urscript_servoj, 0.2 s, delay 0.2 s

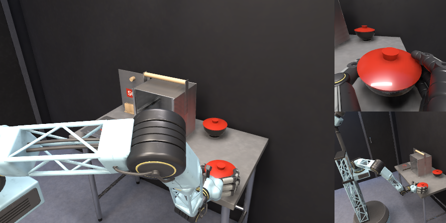R joints 68 77 28 100 -56 -54 78, 755 -428 798, 98 -3 -18, -3 -100 0, 123, tips 0 -74 176, 30 58 178, 0 72 177, -30 62 178. Torso joints 543. Base. Camera -97 -707 1561, 75 47 -46, 52 -85 -2
servoj([1.1898, 1.3493, 0.4870, 1.7483, -0.9835, -0.9489, 1.3639])
rq_move(49)
set_thumb([0.000, -0.074, 0.176])
set_index([0.030, 0.058, 0.178])
set_middle([0.000, 0.072, 0.177])
set_ring([-0.030, 0.062, 0.178])
set_torso([0.543])
set_base([0.000, 0.000, 0.0000])

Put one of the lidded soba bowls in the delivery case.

servoj([1.1668, 1.2826, 0.5181, 1.8909, -0.8627, -0.9892, 1.2554])
rq_move(74)
set_thumb([0.000, -0.058, 0.178])
set_middle([0.000, 0.054, 0.179])
set_ring([-0.030, 0.055, 0.179])
set_base([0.000, 0.000, 0.0002])
